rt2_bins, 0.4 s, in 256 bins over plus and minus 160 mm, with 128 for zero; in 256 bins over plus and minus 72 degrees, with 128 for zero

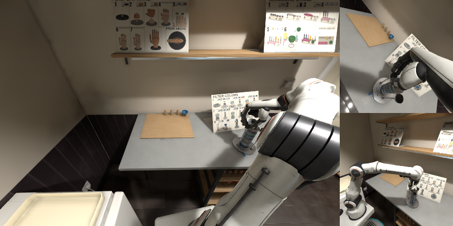R 455 -410 1111, -1 2 -100, 95 30 0, 19, tips 21 46 177, 34 86 178, 9 87 179, -14 57 94, -30 55 84. Base. Camera 28 140 1553, 81 -14 -57, -17 -99 0

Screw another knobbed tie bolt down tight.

0 127 129 129 128 128 72 248 128 129 128 127 128 128 128 127 128 128 128 128 128 128 128 128 128 128
